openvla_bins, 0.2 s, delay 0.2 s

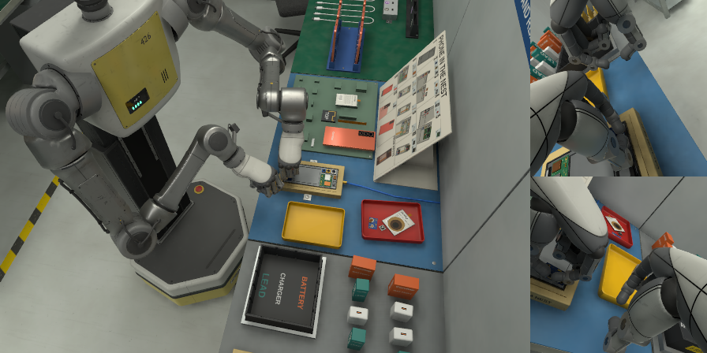R 5 39 1170, 16 59 79, 90 24 -36, 9, tips 17 33 122, 18 69 123, 7 47 80, -11 43 71. L 66 -11 1243, 6 56 82, 11 -82 56, 0, tips 18 -41 123, 20 -59 125, 7 -48 69, -11 -46 61. Base. Camera 1860, -6 -56 -82

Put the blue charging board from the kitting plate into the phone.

128 128 128 128 128 128 22 128 128 128 128 128 128 128 128 128 128 128 128 129 129 130 126 127 126 0 128 128 128 128 128 128 128 128 128 128 128 128 128 128 128
